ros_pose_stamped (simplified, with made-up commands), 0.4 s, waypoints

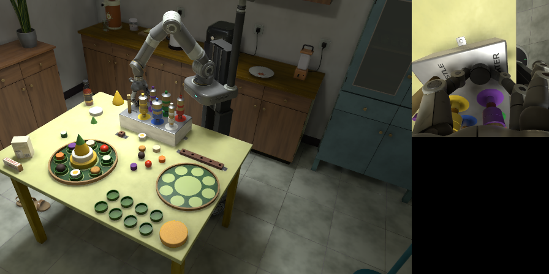R 428 -210 977, 0 1 -100, -97 -23 0, 41, tips 0 -33 176, 30 114 166, 0 30 178, -30 113 167. Base. Camera 1183 1558 2133, -49 -63 -60, -82 56 8
pose: {position: {x: 0.4284, y: -0.2102, z: 0.9770}, orientation: {x: -0.785, y: 0.620, z: 0.002, w: 0.002}}
gripper: {position: 0.0406}
thumb: {thumb_x: 0.0000, thumb_y: -0.0335, thumb_z: 0.1756}
index: {index_x: 0.0303, index_y: 0.1136, index_z: 0.1662}
middle: {middle_x: 0.0000, middle_y: 0.0304, middle_z: 0.1776}
ring: {ring_x: -0.0303, ring_y: 0.1131, ring_z: 0.1667}
base: {forward: 0.0000, left: 0.0000, turn_left: 0.000}

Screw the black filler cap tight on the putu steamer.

pose: {position: {x: 0.4280, y: -0.2105, z: 0.9775}, orientation: {x: -0.872, y: 0.490, z: -0.002, w: 0.001}}
gripper: {position: 0.0514}
thumb: {thumb_x: 0.0000, thumb_y: -0.0379, thumb_z: 0.1756}
index: {index_x: 0.0303, index_y: 0.1198, index_z: 0.1606}
middle: {middle_x: 0.0000, middle_y: 0.0370, middle_z: 0.1777}
ring: {ring_x: -0.0303, ring_y: 0.1208, ring_z: 0.1605}
